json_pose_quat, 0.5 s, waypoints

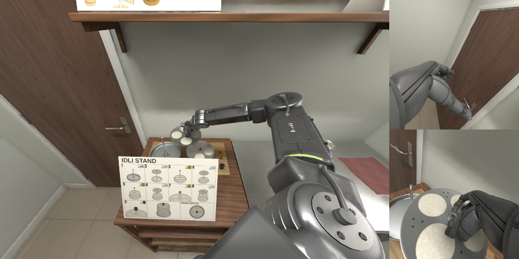R 595 -323 1108, 11 27 -96, 93 -37 0, 8, tips 14 24 91, 18 52 92, 6 38 53, -9 36 47, -18 35 43. L 497 147 1523, 73 -56 -39, -62 -78 -3, 81, tips 13 10 103, 18 -89 104, 3 -89 105, -11 -90 102, -24 -88 86. Base. Head -35 40. Camera 124 -50 1606, 62 -44 -65, -58 -82 0
{"right": {"position": [0.595, -0.323, 1.108], "rotation": [0.081, -0.819, -0.555, -0.121], "gripper": 0.008, "thumb": [0.014, 0.024, 0.091], "index": [0.018, 0.052, 0.092], "middle": [0.006, 0.038, 0.053], "ring": [-0.009, 0.036, 0.047], "little": [-0.018, 0.035, 0.043]}, "left": {"position": [0.497, 0.147, 1.523], "rotation": [0.169, 0.785, -0.285, 0.524], "gripper": 0.081, "thumb": [0.013, 0.010, 0.103], "index": [0.018, -0.089, 0.104], "middle": [0.003, -0.089, 0.105], "ring": [-0.011, -0.090, 0.102], "little": [-0.024, -0.088, 0.086]}, "base": [0.000, 0.000, 0.000], "head": [-0.615, 0.701]}

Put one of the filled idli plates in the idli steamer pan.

{"right": {"position": [0.668, -0.224, 1.125], "rotation": [0.081, -0.824, -0.547, -0.120], "gripper": 0.000, "thumb": [0.016, 0.038, 0.084], "index": [0.018, 0.037, 0.083], "middle": [0.006, 0.038, 0.052]}, "left": {"position": [0.497, 0.148, 1.523]}}
